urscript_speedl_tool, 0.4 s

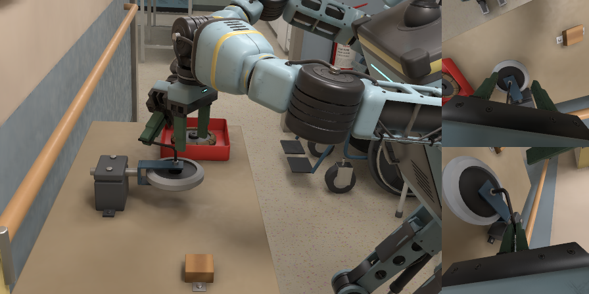R -133 446 969, -37 50 -79, -21 -87 -45, 5. L -35 411 903, 0 100 0, -50 -1 -86, 70. Base. Camera 580, 2 43 90, 100 -6 0

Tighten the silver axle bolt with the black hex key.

speedl(in_tool([0.001, 0.011, 0.011, 0.02, 0.13, -0.17]), a=5) # right
rq_move(255) # right
speedl(in_tool([0.000, 0.000, 0.000, 0.00, 0.00, 0.00]), a=5) # left
rq_move(92) # left
set_base([0.000, 0.000, 0.000])
